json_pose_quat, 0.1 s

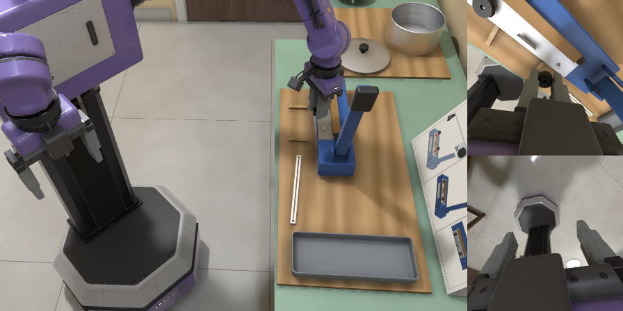R 395 -153 372, 0 0 -100, 0 -100 0, 94. L 438 436 123, 0 0 -100, 96 -28 0, 22. Base. Camera 916 -250 957, -48 41 -78, 67 74 -3
{"right": {"position": [0.395, -0.153, 0.372], "rotation": [0.000, -1.000, 0.000, 0.000], "gripper": 0.094}, "left": {"position": [0.438, 0.436, 0.123], "rotation": [0.001, 0.800, 0.600, 0.002], "gripper": 0.022}, "base": [0.000, 0.000, 0.000]}

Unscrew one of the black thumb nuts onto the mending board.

{"right": {"position": [0.395, -0.153, 0.371]}, "left": {"position": [0.414, 0.436, 0.108], "rotation": [-0.002, 0.942, 0.335, -0.001], "gripper": 0.000}}
